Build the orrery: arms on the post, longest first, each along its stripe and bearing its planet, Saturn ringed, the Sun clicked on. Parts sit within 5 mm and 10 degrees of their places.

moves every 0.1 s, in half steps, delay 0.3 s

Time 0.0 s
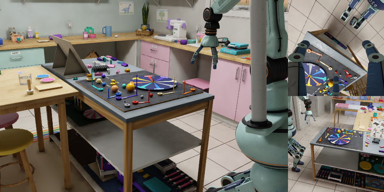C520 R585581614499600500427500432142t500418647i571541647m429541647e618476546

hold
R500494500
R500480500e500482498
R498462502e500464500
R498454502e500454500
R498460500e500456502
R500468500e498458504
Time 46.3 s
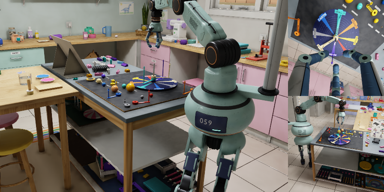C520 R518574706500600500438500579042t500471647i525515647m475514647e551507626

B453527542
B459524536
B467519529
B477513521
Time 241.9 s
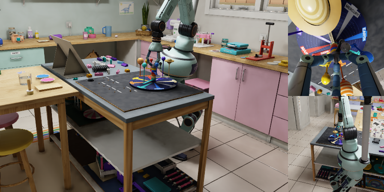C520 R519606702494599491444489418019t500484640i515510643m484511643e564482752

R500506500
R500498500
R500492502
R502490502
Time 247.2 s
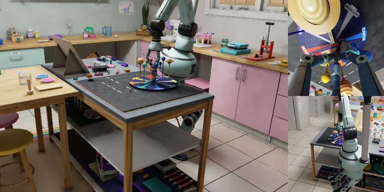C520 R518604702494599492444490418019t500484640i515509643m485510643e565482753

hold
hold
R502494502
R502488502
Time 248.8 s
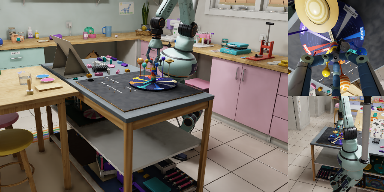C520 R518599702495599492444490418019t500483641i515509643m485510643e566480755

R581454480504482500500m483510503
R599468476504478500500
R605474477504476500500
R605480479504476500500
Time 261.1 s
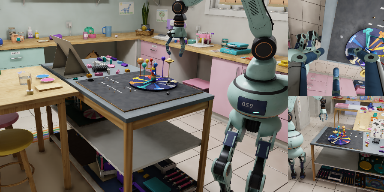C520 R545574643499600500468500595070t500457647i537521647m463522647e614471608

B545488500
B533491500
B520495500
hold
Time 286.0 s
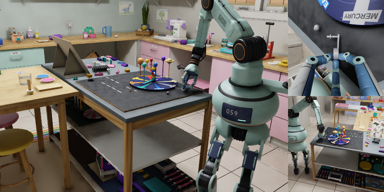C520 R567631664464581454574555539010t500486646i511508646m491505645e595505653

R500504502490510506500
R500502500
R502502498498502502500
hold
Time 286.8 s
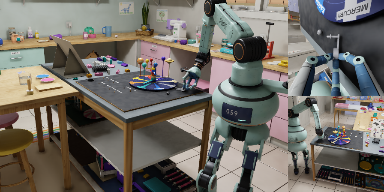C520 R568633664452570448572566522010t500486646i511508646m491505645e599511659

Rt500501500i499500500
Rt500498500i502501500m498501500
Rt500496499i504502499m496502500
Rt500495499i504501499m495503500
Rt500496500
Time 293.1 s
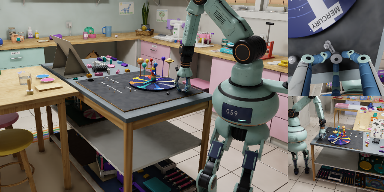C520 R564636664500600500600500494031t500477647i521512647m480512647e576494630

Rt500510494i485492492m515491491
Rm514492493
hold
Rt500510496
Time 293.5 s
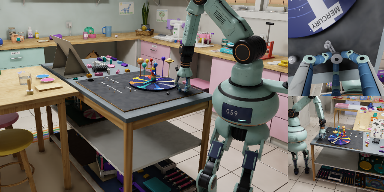C520 R564636664500600500600500494027t500480647i520511647m481511647e576494630

hold
hold
R500490500
R498476502500498500500
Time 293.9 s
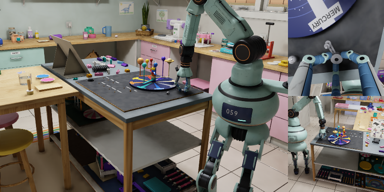C520 R564636664500600500600500494026t500480646i520511646m482510646e576494630

R492460508500484500500
R484448514500468500500m514494494
R473438523500446500500
R465436531498428500500
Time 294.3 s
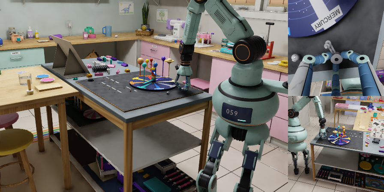C520 R564633664500600500600500496026t500480646i520511646m482510646e577492629

R461442533498420500500
R459446535500418500500
R459450535500418500500
R459454533500418500500
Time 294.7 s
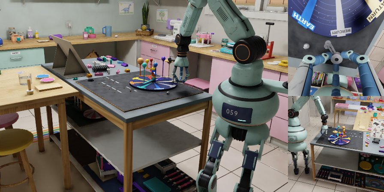C520 R557619670500600500592500539026t500480646i520511646m482510646e580487624

R461458533500418500500
R459458535498418500500
R459460535498418500500
R461464533500420502500m515494493
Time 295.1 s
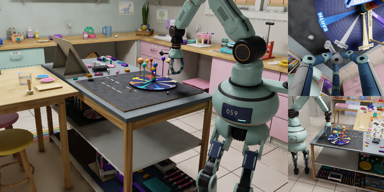C520 R548608678500600500545500589026t500480646i520511646m482510646e580486623

R461466533500420502500
R461466533500418502500
R461470533500420502500
R461472533500420500500
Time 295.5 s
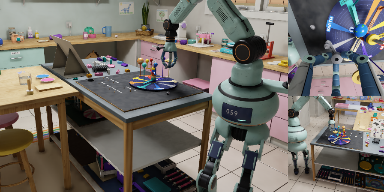C520 R539599685500600500485500599026t500480646i520511646m482511646e579488625

R459474535500418500500
R459478535498418500500
R461482535498418502500
R461488533500420502500
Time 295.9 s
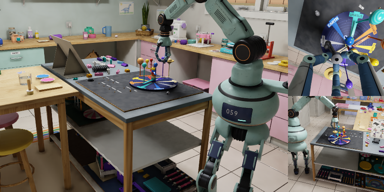C520 R530593693500600500431500572026t500480646i520511646m482511646e576493629

R463496531500426502500
R467506527500436502500t500509496i485494493
R475520521500460502500
R484530514502484500500
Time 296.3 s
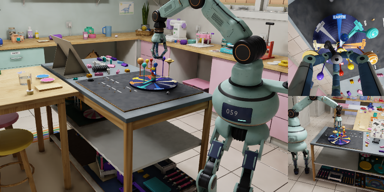C520 R523590699500600499404500527026t500480646i520511646m482511646e573499633

R492526506
R496514502
R500506500500500502500
hold
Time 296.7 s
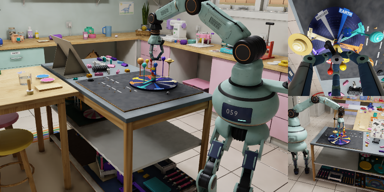C520 R518595703500600499400500502027t500480646i520512646m482511646e569508638

hold
hold
hold
R502506498500498500500
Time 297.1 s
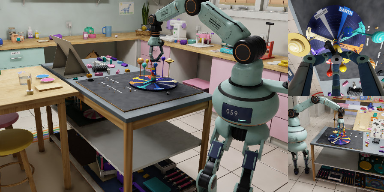C520 R518596703499600499400499502027t500480646i520512646m482511646e569508638

R504514496
R502526496
R500534498
R500538500
R500538500
R500528500
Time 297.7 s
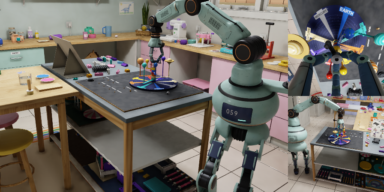C520 R518600703499600499400499501027t500480646i520512646m482511646e569509638

R500516500
R500506500
hold
hold
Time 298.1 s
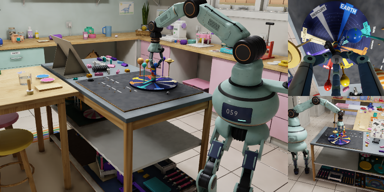C520 R518607703499600499400499501027t500480646i520512646m482511646e568512639

hold
Rt500508497m515495493
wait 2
Rt500504498i492497497m508497497
Rt500500499i499500500m500499500
Rt500498500i502501500m498501500
Rt500496500i503502500m496502500
Ri503502500
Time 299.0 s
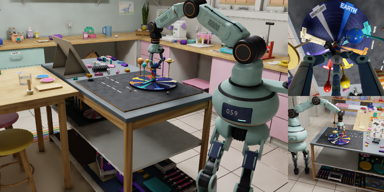C520 R518607703499600499400499501027t500480646i520512646m482511646e568512639

hold
Rt500497500i501500500m498501500
hold
hold
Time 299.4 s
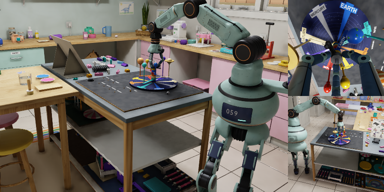C520 R518607703499600499400499501034t500476646i523514646m479513647e568512639

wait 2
R500490500500500498500
R500476500502500496500t500499501
R500464500
R500458498
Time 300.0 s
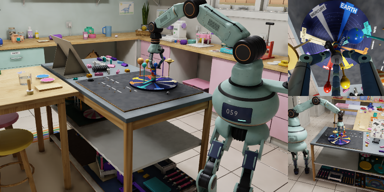C520 R518607703499600499400499501038t500473646i524514646m477514647e568512639

R500458496
R498464488
R497474466
R495486444
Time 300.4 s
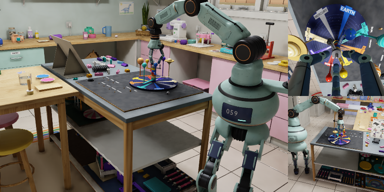C520 R518598702500600500400500501039t500472647i524514646m477514647e569508637

R495500444
R495514454
R497522476
R498522494
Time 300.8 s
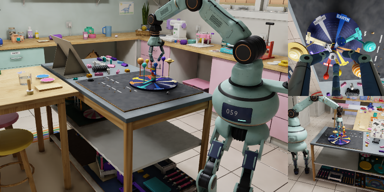C520 R517595694500600500400500501039t500472647i524514646m477514647e569502632

R500516500
R500510500
R504504500
R508502500
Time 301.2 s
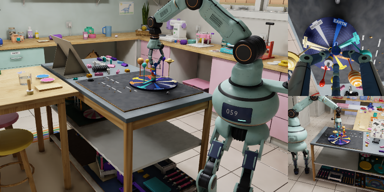C520 R517599690501600500400501501039t500472647i524514646m477514647e568501629

R510500502
R508500502
R508500502
hold
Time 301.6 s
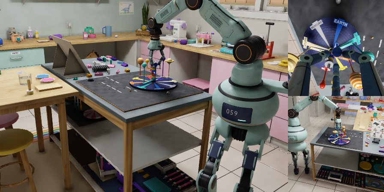C520 R518600690501600500400501501039t500472647i524514646m477514647e568501629

R504498500
hold
hold
hold
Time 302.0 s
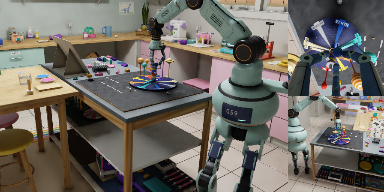C520 R519600690501600500400501501039t500472647i524514646m477514647e569500630

hold
R494484498
R490468492
R497456474500504500500
R507456454500510500500
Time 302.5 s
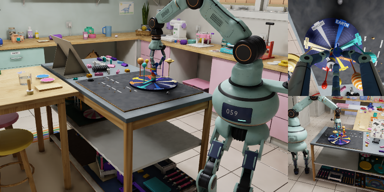C520 R519599690501600500400501501039t500472647i524514646m477514647e569499629

R524478431500514500500
R538508415500516500500
R544532413500518500500
R546548419500518500500
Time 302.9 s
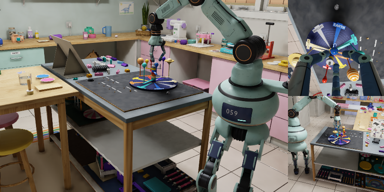C520 R519591684500600500400500504039t500472647i524514646m477514647e571494624

R544562427498516500500
R538570435498514500500
R533580443500512500500
R531586451500510500500
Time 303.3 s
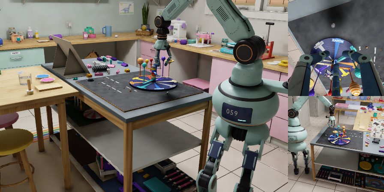C520 R528597666500600501402500517039t500472647i524514646m477514647e575484613

R523584465498508500500
R517580474
R510566484500502500500
R504548494
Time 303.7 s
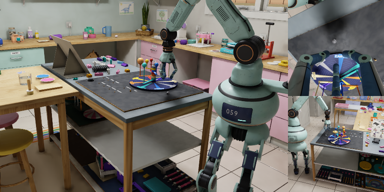C520 R536614654500600501404500527039t500472647i524514646m477514647e573485611

R502530498
R500516500
hold
hold
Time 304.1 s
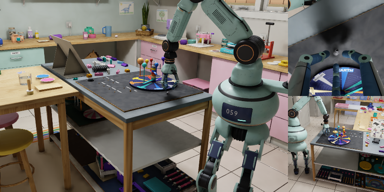C520 R538629650500600500404500529039t500472647i524514646m477514647e567492614

R500500500
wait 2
R500498500502504500500
R500496500506508500500
R500494500510512500500
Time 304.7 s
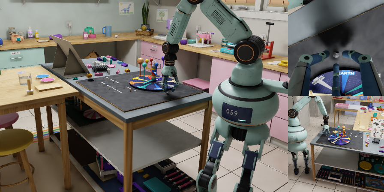C520 R538631650500600500404500529039t500472647i524514646m477514647e566493615

R498492500514516502500
R498492500516518502500
R500494500514518502500
R500494502512514502500
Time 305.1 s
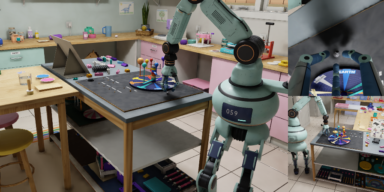C520 R538630650500600504406499534039t500472647i524514646m477514647e566492613

R500494502508510500500
R500496500506506500500
R500498500504504500500
hold
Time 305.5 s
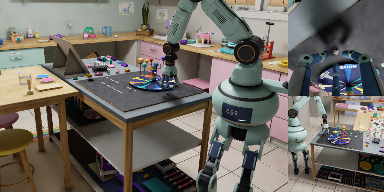C520 R538628651499599515411493545039t500472647i524514646m477514647e566490610

hold
hold
hold
hold
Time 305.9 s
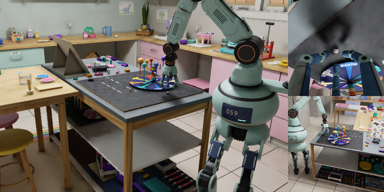C520 R538628651500598517413491548039t500472647i524514646m477514647e566490608

R500508502
R500518504
R500522504
R500524504
R500522504
R500518504
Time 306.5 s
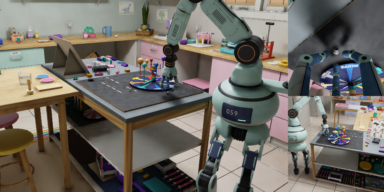C520 R538630651500598517413492548039t500472647i524514646m477514647e565491609

R500512502
R502508500
R500504500
hold
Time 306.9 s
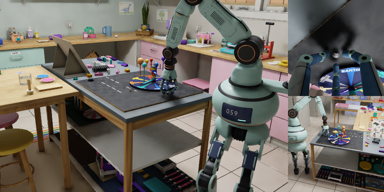C520 R538635652500598517413492548039t500472647i524514646m477514647e562495612

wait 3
Rt500506500i491495500m504497500
R500500502500502502500
Rt500506500i496498500m504497500
R502500500t500506500i497498500m504497500
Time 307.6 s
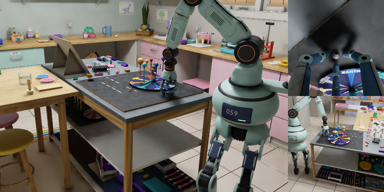C520 R538635652500598517413491548038t500473647i524514646m477514647e562495612

Rm504498500
Rt500502499i498499499m502499499
Rt500504498i493496497m505497498
Rt500506496i491494495m507496496
